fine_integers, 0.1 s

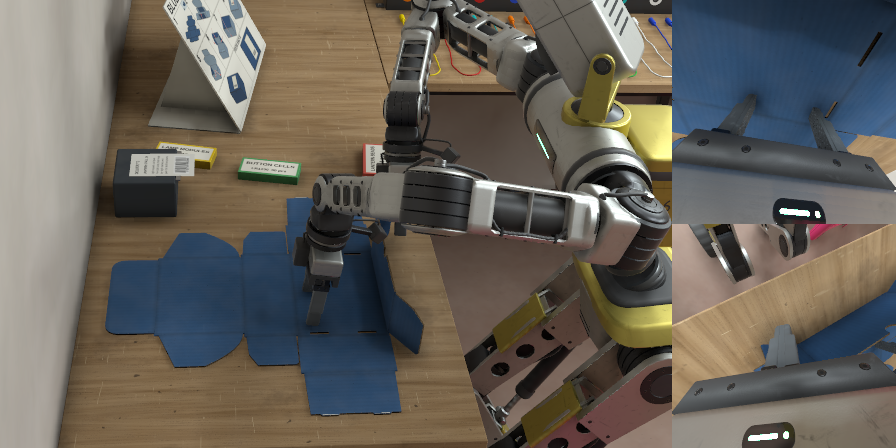R 293 -133 39, 0 37 -93, 14 92 37, 0. L 459 38 16, 14 0 -99, -1 100 0, 75. Base. Camera 595 1378 1093, -10 -82 -57, -99 9 5
29264,-13277,3862,-2079,-30486,-5929,0,45915,3835,1594,-148,29979,-2,7488,0,0,0

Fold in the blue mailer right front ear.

29360,-13309,3741,-2093,-30465,-5926,0,45816,3878,410,-57,30031,-42,7500,3,0,0
